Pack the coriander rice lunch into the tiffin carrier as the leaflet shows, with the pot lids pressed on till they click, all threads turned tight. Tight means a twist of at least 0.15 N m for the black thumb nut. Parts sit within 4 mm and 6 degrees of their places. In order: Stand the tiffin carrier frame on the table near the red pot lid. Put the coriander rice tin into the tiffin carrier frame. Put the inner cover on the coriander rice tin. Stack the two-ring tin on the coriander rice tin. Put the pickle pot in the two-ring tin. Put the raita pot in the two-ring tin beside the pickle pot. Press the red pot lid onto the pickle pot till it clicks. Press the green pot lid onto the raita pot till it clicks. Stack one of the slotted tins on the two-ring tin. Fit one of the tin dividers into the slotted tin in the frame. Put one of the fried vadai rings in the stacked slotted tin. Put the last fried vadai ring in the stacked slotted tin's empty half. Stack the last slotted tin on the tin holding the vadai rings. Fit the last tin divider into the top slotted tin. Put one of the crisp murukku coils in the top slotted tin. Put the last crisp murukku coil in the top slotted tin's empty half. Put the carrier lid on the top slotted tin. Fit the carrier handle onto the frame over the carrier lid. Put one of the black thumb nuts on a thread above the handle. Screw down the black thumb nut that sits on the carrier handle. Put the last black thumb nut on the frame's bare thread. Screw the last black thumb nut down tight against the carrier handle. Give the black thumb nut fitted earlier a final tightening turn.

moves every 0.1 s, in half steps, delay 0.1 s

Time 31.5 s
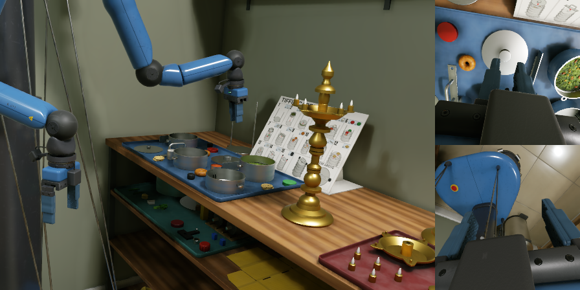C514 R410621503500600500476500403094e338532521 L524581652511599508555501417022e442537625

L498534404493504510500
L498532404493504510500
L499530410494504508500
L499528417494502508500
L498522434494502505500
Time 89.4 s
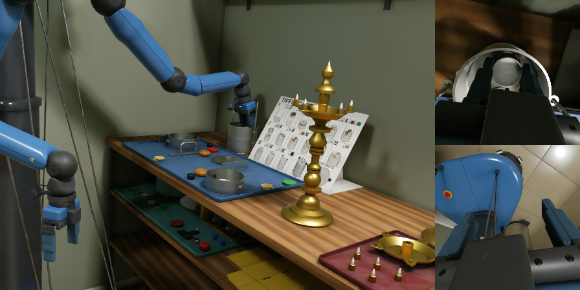C514 R410646503500600500476500403094e338557521 L542597708526595519559500419040e461543651

hold
hold
L500490500
L500476500
L500460500500500500515
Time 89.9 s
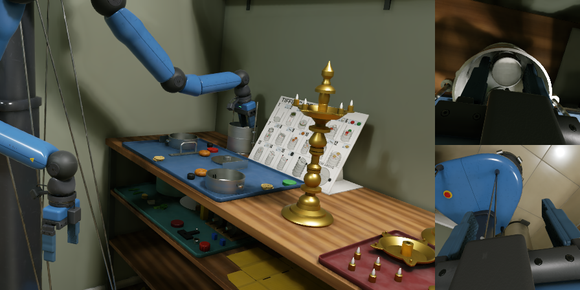C514 R410646503500600500476500403094e338557521 L542596708525595519559500419049e461543651

L498450499
L492456497
L484474491499500502500
L471490482496500505500
L456494472494500508500
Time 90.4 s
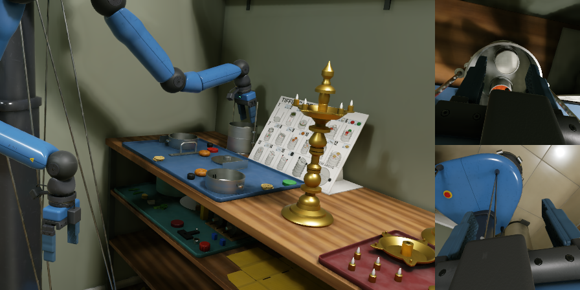C514 R410646503500600500476500403094e338557521 L540586707525595519559500419064e460544651

L437498464492500511500
L421500455489500515500
L415510450488500516500
L413526453488500516500
L421542462488500516500
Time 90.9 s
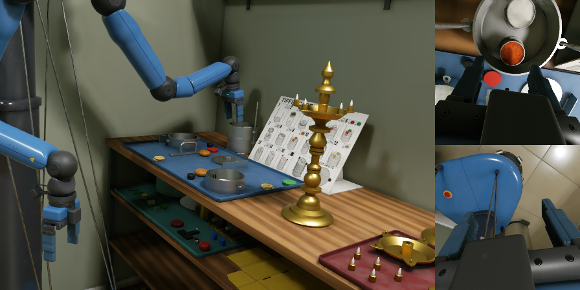C514 R410646503500600500476500403094e338557521 L520587695514599510559500419064e449555644

L433552473488500516500
L450552483491500513500
L467544491493500510500
L478534493494500508500
L479530495495500506500
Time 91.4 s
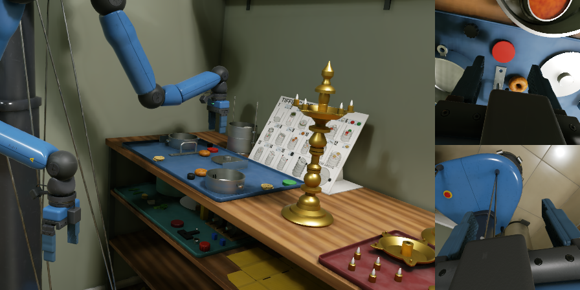C514 R410646503500600500476500403094e338557521 L506599689502600502559500419064e443559641

L484522495
L491510498
hold
hold
hold
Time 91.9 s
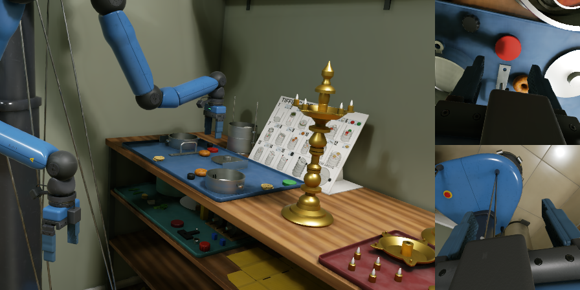C514 R410646503500600500476500403094e338557521 L503603689500600500559500419064e441560640

hold
L503520502
L505542504499498502500
L505552504
L505552504
L502548501
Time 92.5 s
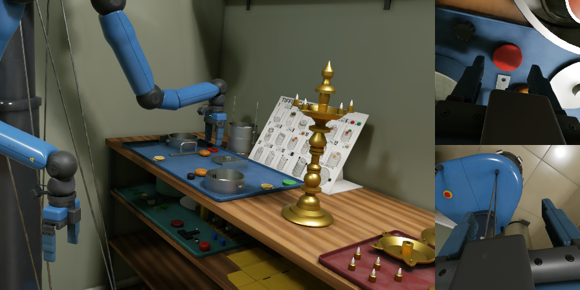C514 R410646503500600500476500403094e338557521 L504614690499600499559500420064e442559641

L500538500
L500522500
hold
hold
L500498500501500498475
